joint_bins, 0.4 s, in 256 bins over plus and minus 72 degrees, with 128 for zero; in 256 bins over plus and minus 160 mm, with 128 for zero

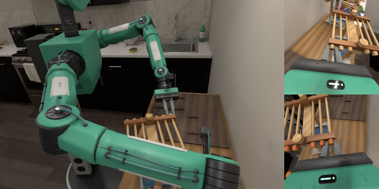R joints 89 73 -99 58 137 -98 69, 546 -602 1031, -6 70 -71, 100 9 0, 17. L joints 106 -12 -123 81 8 3 -75, 526 -344 1033, 7 -84 -54, -100 -8 0, 17. Torso joints 680. Base. Camera 426 -956 1504, -3 86 -51, 100 -2 -8

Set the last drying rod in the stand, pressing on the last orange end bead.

128 128 128 129 128 128 128 0 128 127 128 127 128 129 129 0 128 128 128 128
